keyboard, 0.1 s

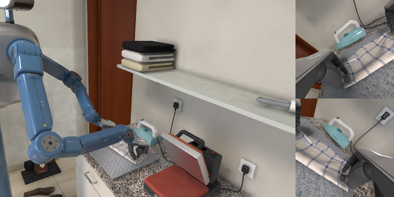R -14 828 1216, 5 100 6, 67 -8 74, 0, tips 21 52 176, 22 83 178, 9 62 106, -14 57 94, -31 55 85. L -219 827 1398, 5 100 6, -68 8 -73, 0, tips 21 -52 177, 23 -82 178, 9 -62 106, -14 -57 94, -30 -55 85. Camera 862, 2 33 94, 100 -7 0

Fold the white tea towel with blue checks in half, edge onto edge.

R> d1 w1 z8 thumb 0 -2 1 index 0 2 0 L> d1 w1 z4 thumb 0 1 0
